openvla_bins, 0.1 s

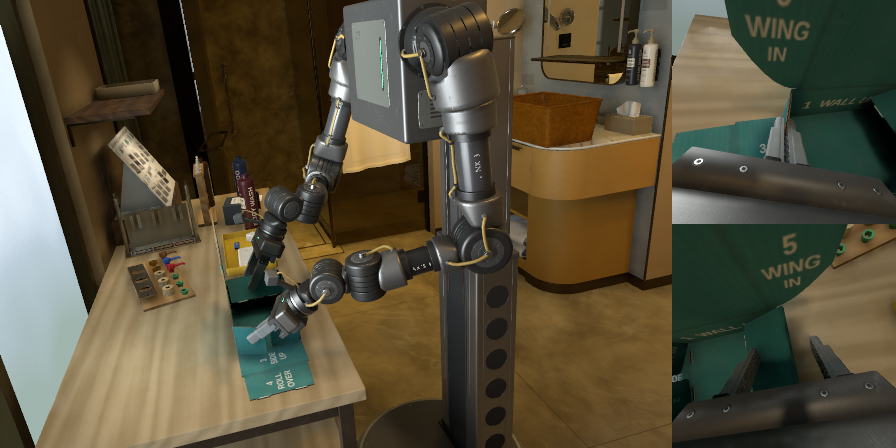R -214 136 1300, -42 89 19, -27 -32 91, 70. L -173 238 1102, -75 59 28, 8 -35 93, 3. Base. Camera 641, -9 -93 -35

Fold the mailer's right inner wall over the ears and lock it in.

128 132 129 130 129 125 93 128 128 128 128 128 128 12 128 128 128
